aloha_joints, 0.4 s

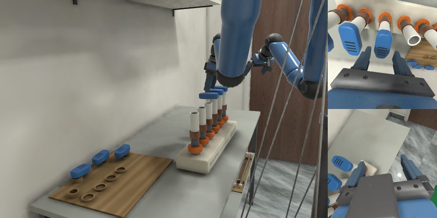R joints 24 -3 131 0 -83 0, 489 -398 341, 65 -29 -71, -40 -91 0, 94. L joints -41 31 86 -14 -110 61, 522 -98 297, 23 11 -97, -44 90 0, 57. Torso joints 795. Base. Camera -384 793 542, 80 -54 -27, -57 -82 -5
[-0.712, 0.532, 1.497, -0.248, -1.916, 1.067, 0.61, 0.421, -0.058, 2.285, 0.003, -1.442, -0.005, 1.00, 0.795, 0.000, 0.000, 0.000]

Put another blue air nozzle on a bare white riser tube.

[-0.575, 0.518, 1.667, -0.260, -1.944, 0.689, 0.61, 0.420, -0.059, 2.286, 0.002, -1.443, -0.004, 1.00, 0.795, 0.000, 0.000, 0.000]
